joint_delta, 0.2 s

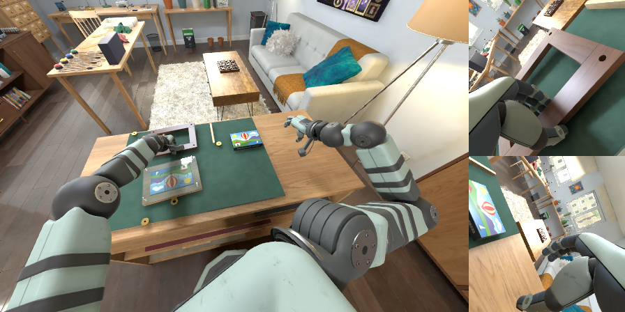R joints 135 123 77 133 70 26 -89, 369 -496 158, 31 -28 -91, 94 -7 34, 63, tips 13 1 104, 20 77 106, 6 77 106, -8 34 55. L joints 99 -17 26 43 14 -13 -18, 676 -74 25, 5 -8 -100, -93 37 -8, 27, tips 13 -20 104, 17 -60 105, 3 -60 105, -10 -60 103. Torso joints 674. Base. Head -34 52. Camera 116 -45 600, 51 -34 -79, -56 -83 0

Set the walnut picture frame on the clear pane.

R500500500500500500500499t500500500i500500500m500500500r500500500 L500500500500501500501485t502477493i500514496m500508498r500505499 B500500500
